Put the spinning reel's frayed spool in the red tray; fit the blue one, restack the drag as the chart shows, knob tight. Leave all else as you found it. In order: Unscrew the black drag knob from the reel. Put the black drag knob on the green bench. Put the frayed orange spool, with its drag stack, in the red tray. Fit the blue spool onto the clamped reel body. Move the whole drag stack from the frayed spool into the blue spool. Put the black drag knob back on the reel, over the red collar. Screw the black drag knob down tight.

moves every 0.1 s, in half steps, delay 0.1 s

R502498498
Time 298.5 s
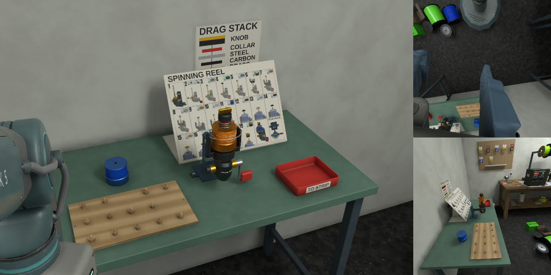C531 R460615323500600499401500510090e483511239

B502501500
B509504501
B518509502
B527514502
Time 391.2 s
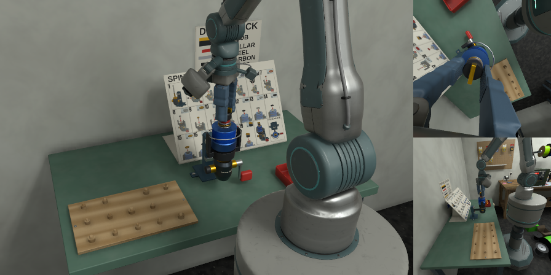C531 R514642510501600499439500421037e547515446

R490500512502618502500
R495500513502620502500
R497500515503620503500
R501500514502620502500
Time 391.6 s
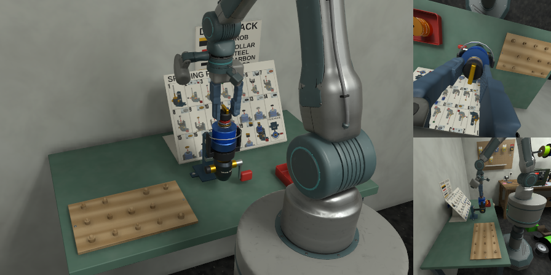C531 R513642513501600499402501481037e546515448

R505500515500620502500
R509500512500620502500
R513500511502620502500
R514500509502620502500
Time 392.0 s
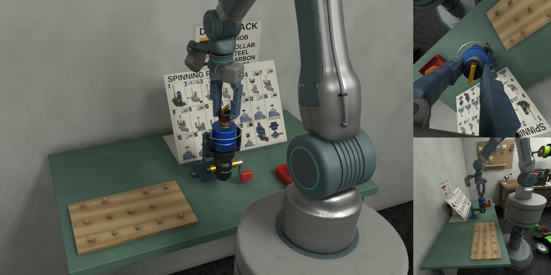C531 R514642517500600499426501567037e546516451

R516500507502622502500
R519500502502620502500
R518500500502620502500
R520500496500620502500
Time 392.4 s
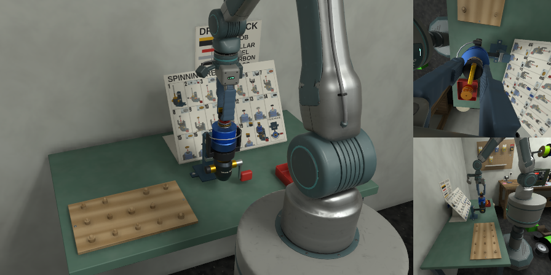C531 R517642519500600500499500600037e547516451

R519500492500620502500
R516500488500620500500
R513500487500612500510
R508500490500574500509
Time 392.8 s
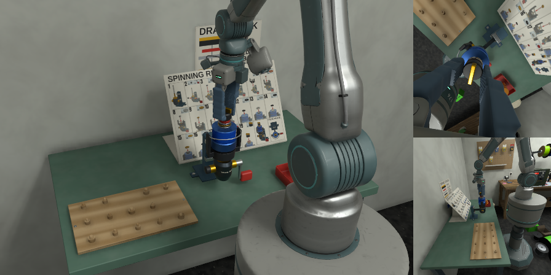C531 R521642517499600501572500569040e549515449

R505500493
R501500494498506498500
R501500496498492498500
R497498505500454500500
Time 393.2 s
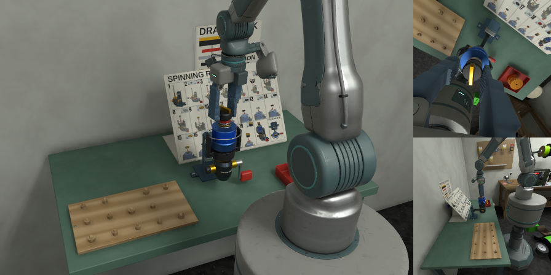C531 R521642517500600500580500559046e549515449

R492496512500410500500
R487496513500384500500
R482498510502378498500
R480498502502378500500
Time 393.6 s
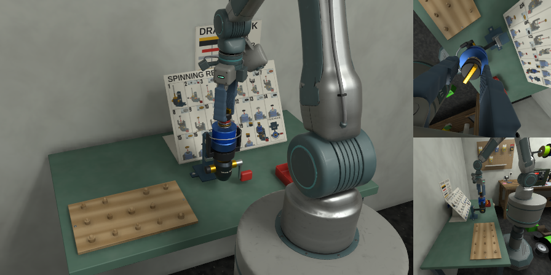C531 R518642519500600500523500597046e547516452

R479496497502380500500
R479496490500380500500
R481498488500380500500
R484498483500380500500
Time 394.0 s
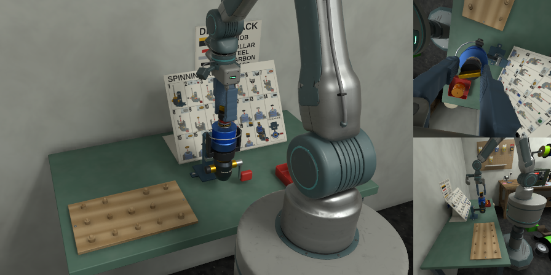C531 R514642518501600500443500582046e545517452

R487498480500380500500
R493498477500380500500
R497498476500380500500
R501498475500380500500
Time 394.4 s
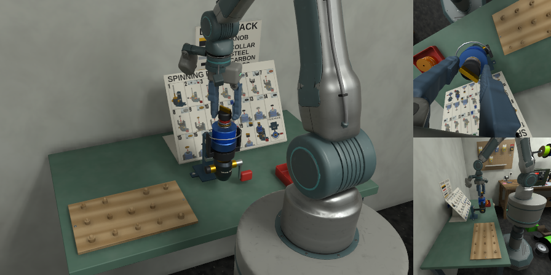C531 R512642515501600500401500512046e545516449

R504498474500380500500
R509496477500380500500
R516496478500380500500
R518498482500380498500
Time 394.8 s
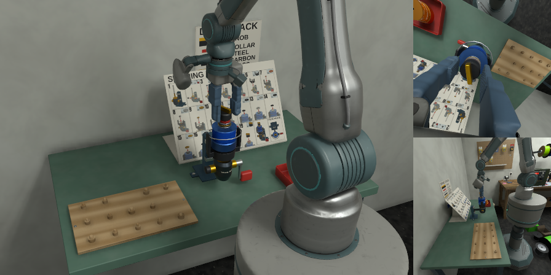C531 R513642510500600501424500435046e547514446

R521498485500380498500
R523498491500380498500
R526498496500380498500
R525498501500380498500
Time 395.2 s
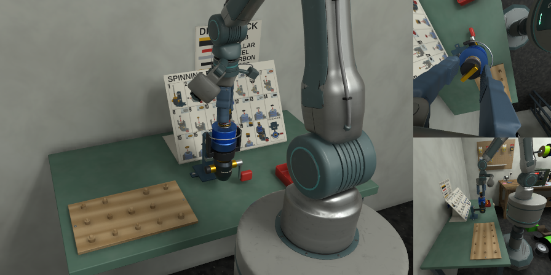C531 R517642508500600500498500400046e549514444

R523498503500380498500
R522498507500380498500
R521498512500380498500
R516498515500380498500
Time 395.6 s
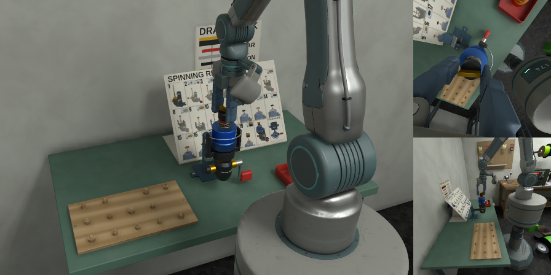C531 R521642510500600500573500431046e550514445

R512498518502380500500
R504498520502378500500
R500496518502386500500
R497498513502426498500
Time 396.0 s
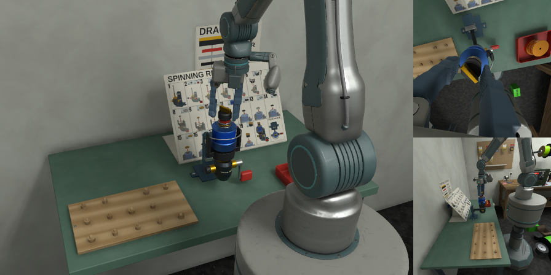C531 R522642514499600500600501507046e550515447

hold
R502498498500496500500
hold
hold
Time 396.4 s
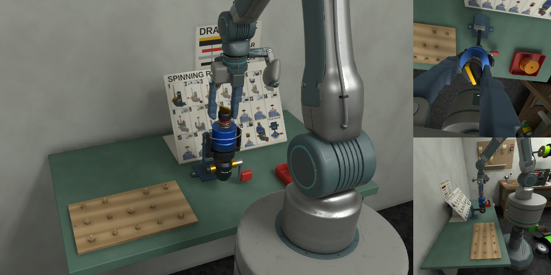C531 R522642515500600500598500521046e549515448

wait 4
R503496497
hold
hold
hold
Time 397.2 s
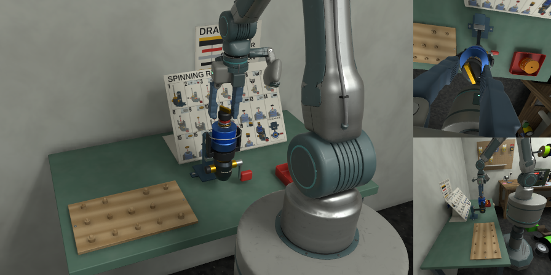C531 R522642515500600500598500520046e550515448

R500498498502500500481
R499498496502508500500
R500498490500546500500
R500498484500588500500
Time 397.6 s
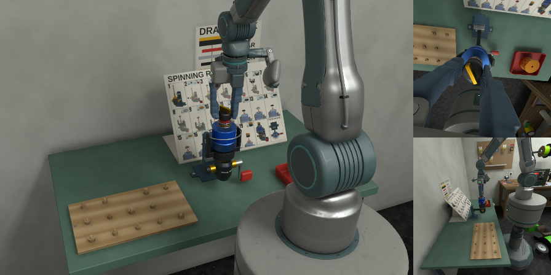C531 R522642514500600500600500509037e549515447

R498498480500614502500
R494498481498620502500
R492498483498622502500
R489498486499622504500
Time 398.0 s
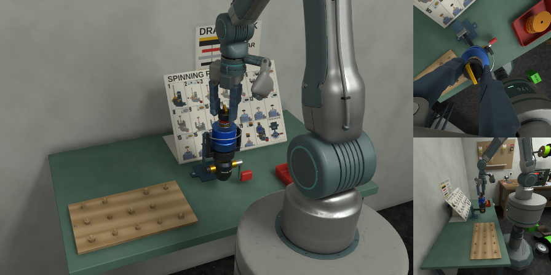C531 R521642511501600500575499434037e549514445

R487498489501620504500
R486498491501620504500
R485498495501620504500
R485498499501620504500
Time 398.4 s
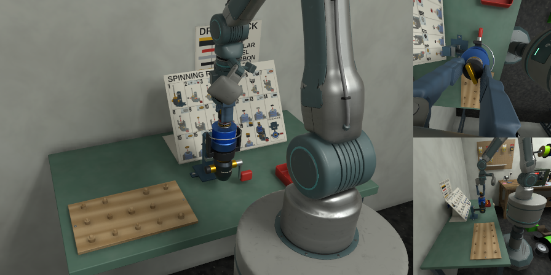C531 R517642509502600499501499400037e548514445

R486498503503620503500
R487498505503622503500
R490498508503622503500
R492498512503622503500
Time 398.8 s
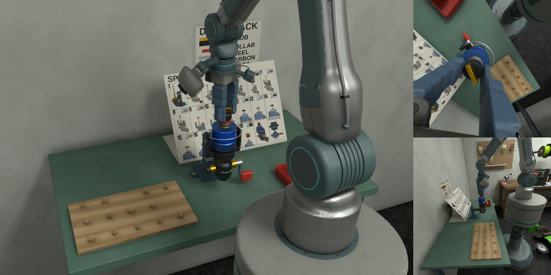C531 R514642511501600499427500432037e547515447

R497498513502622502500
R499498515502622502500
R503498514502620502500
R507498513502620502500
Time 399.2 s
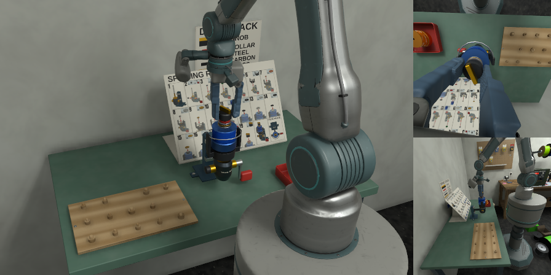C531 R513642515500600499400500509037e546516449

R511498512502620502500
R513498511502622502500
R516498509502622502500
R517498504502622502500
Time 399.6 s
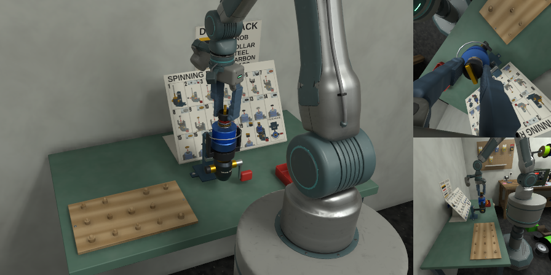C531 R515642518500600500440500580037e546516451

R519498502500620502500
R520498498500620502500
R519498494500622500500
R519498492500622500500
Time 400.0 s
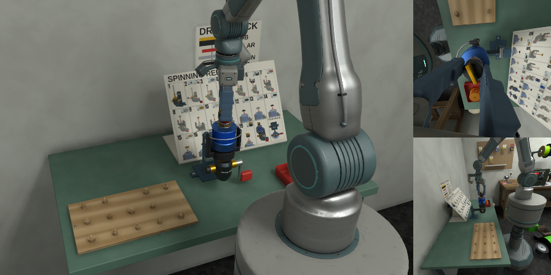C531 R518642518500600500519500598037e547516451

R518498488500620500500
R515498486500612500510
R510498488500574500500
R505498493500532500500
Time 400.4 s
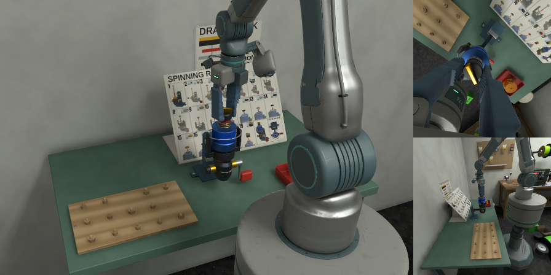C531 R521642517500600500580500560037e549515449

hold
R500498498500492500500
R497498505500452500500
R493498514500408500500
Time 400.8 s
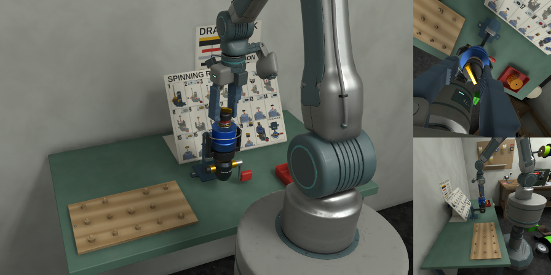C531 R521642517500600500575500567047e548515450

R485498516500382500500
R482496510500378500500
R480496500502380500500
R479496497502380500500
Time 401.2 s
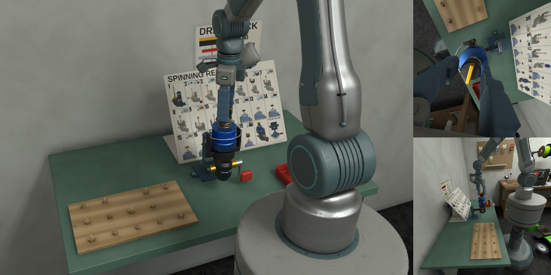C531 R517642519500600500502500600047e547516452

R480498492502380500500
R481498488500380500500
R484498483500380500500
R487498480500380500500
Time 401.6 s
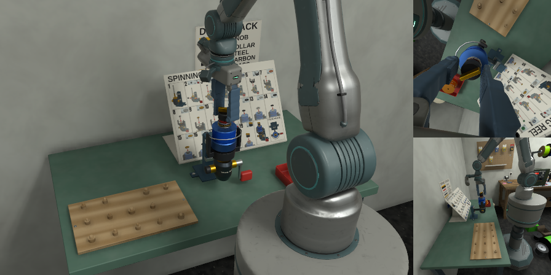C531 R513642518500600500427500568047e545516451

R491498477500380500500
R495498477500380500500
R501498475500380500500
R507498476500380500500
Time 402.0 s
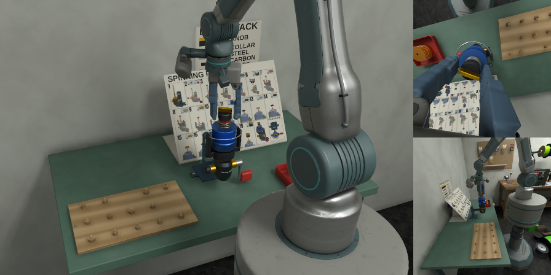C531 R512642513500600500400500491047e545516449

R511496477500380500500
R516496478500380500500
R518498482500380498500
R521498485500380498500
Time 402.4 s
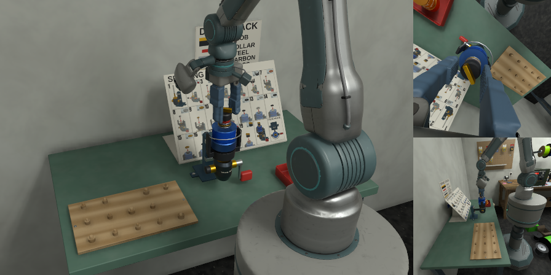C531 R514642509500600501440500420047e547514445

R523498491500380498500
R523498495500380498500
R524498499500380498500
R523498503500380498500
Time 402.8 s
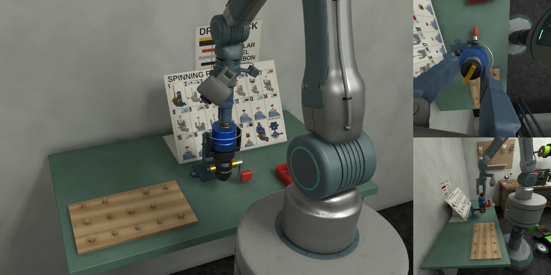C531 R518642508500600500519500402047e549514444

R523498509500380498500
R521498512500380498500
R516498515500378498500
R512498518502378500500
